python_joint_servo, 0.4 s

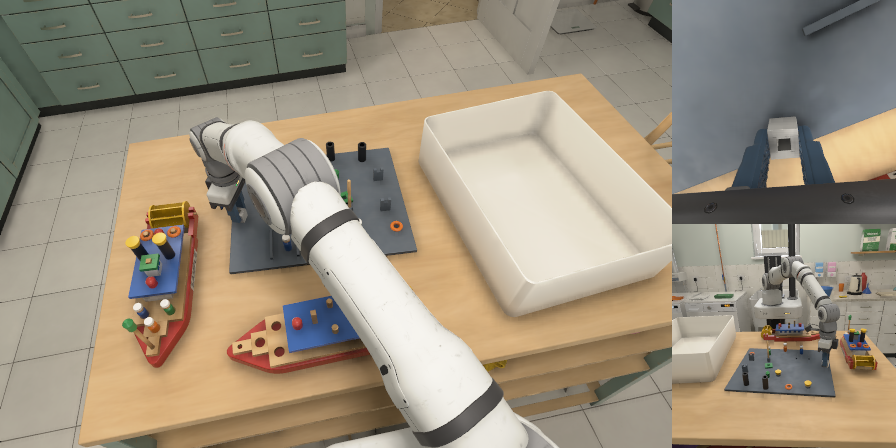R joints -25 68 53 0 59 138, 716 302 34, 0 0 -100, -92 39 0, 24. Torso joints 568. Base. Camera 49 156 796, 60 -8 -79, -18 -98 -5
arm.servo_j([-0.430, 1.184, 0.924, 0.006, 1.036, 2.403])
arm.gripper.move(0.024)
torso.move(0.568)
base.move(0.000, 0.000, 0.000)

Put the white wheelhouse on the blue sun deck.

arm.servo_j([-0.432, 1.016, 1.160, 0.003, 0.966, 2.363])
arm.gripper.move(0.000)
